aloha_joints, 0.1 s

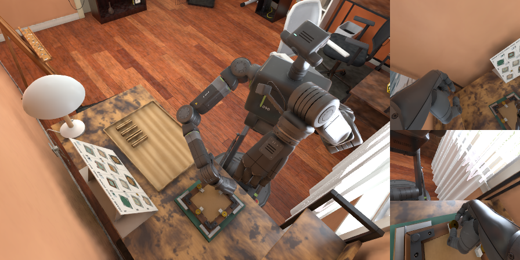R joints 55 23 -69 83 91 -78 -73, 394 -19 55, 0 0 -100, -55 84 0, 10, tips 18 29 106, 18 64 108, 7 44 70, -10 40 62, -21 40 57. L joints 121 -1 -56 33 65 -98 18, 581 35 621, 0 0 -100, -97 25 0, 6, tips 17 -32 106, 18 -62 108, 6 -43 74, -10 -41 66, -22 -39 59. Torso joints 320. Base. Camera 893 35 1145, -53 -27 -81, -56 82 8
[2.117, -0.015, -0.973, 0.573, 1.129, -1.714, 0.311, 0.06, 0.017, -0.032, 0.106, 0.018, -0.062, 0.108, 0.006, -0.043, 0.074, -0.010, -0.041, 0.066, -0.022, -0.039, 0.059, 0.954, 0.394, -1.203, 1.442, 1.596, -1.360, -1.281, 0.10, 0.018, 0.029, 0.106, 0.018, 0.064, 0.108, 0.007, 0.044, 0.070, -0.010, 0.040, 0.062, -0.021, 0.040, 0.057, 0.320, 0.000, 0.000, 0.000]

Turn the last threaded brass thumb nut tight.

[2.118, -0.016, -0.973, 0.573, 1.129, -1.714, 0.312, 0.06, 0.017, -0.032, 0.107, 0.017, -0.062, 0.108, 0.006, -0.043, 0.074, -0.010, -0.041, 0.066, -0.021, -0.039, 0.059, 0.903, 0.460, -1.179, 1.553, 1.505, -1.223, -1.031, 0.00, 0.018, 0.031, 0.105, 0.019, 0.059, 0.106, 0.007, 0.044, 0.070, -0.010, 0.041, 0.062, -0.021, 0.040, 0.056, 0.320, 0.000, 0.000, 0.000]
